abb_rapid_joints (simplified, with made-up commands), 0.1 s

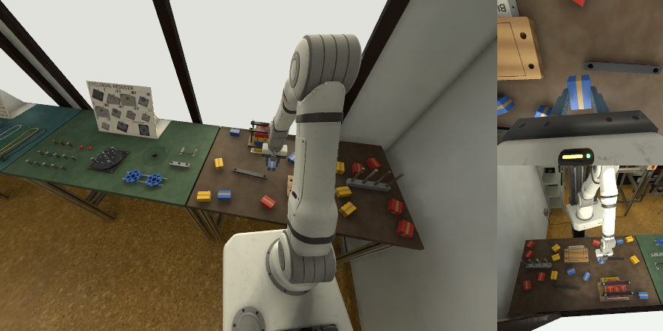R joints 3 31 122 0 27 9, 505 -20 79, 1 0 -100, 22 98 0, 39. Torso joints 568. Base. Camera -2 143 741, 61 -5 -79, -9 -100 0
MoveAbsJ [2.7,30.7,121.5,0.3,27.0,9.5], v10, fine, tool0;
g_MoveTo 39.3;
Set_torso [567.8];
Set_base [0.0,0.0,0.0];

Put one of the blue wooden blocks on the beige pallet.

MoveAbsJ [10.3,28.0,126.9,-0.7,24.9,4.3], v400, fine, tool0;
g_MoveTo 30.6;
